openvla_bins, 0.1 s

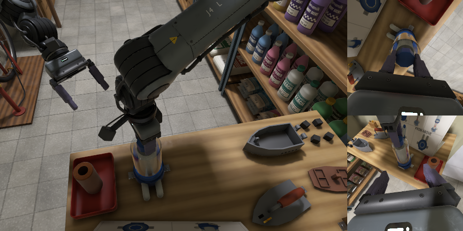R -237 -58 600, 59 79 16, -66 58 -48, 94. L -77 72 577, -3 61 79, -52 -69 50, 46. Base. Camera 710, 4 -61 -79

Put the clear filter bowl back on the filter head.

128 128 128 128 128 128 255 128 128 128 128 127 127 166 128 128 128
